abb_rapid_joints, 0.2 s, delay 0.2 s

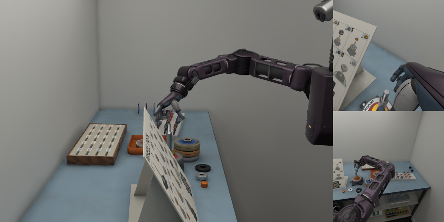R joints 100 37 -104 86 108 -39 27, 575 -28 1076, -20 42 -89, 91 42 0, 36, tips 13 6 94, 12 72 95, 5 37 62, -8 33 55, -18 33 50. Torso joints 705. Base. Camera 385 1322 1492, 14 -95 -26, -99 -15 2
MoveAbsJ [100.3,36.9,-103.7,86.4,108.3,-39.2,27.3], vmax, fine, tool0;
g_MoveTo 35.7;
Set_thumb [12.8,6.2,93.9];
Set_index [12.4,72.2,94.7];
Set_middle [5.4,36.7,62.5];
Set_ring [-8.2,33.4,55.4];
Set_little [-17.8,32.7,49.9];
Set_torso [704.8];
Set_base [0.0,0.0,0.0];

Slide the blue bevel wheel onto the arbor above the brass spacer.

MoveAbsJ [107.1,47.1,-106.5,95.7,105.5,-40.5,34.9], vmax, fine, tool0;
g_MoveTo 30.0;
Set_thumb [12.9,9.5,91.6];
Set_index [12.4,69.9,92.7];
Set_middle [4.4,36.7,62.4];
Set_ring [-8.2,34.4,55.4];
Set_little [-17.8,32.7,50.9];
Set_base [0.0,0.1,0.0];
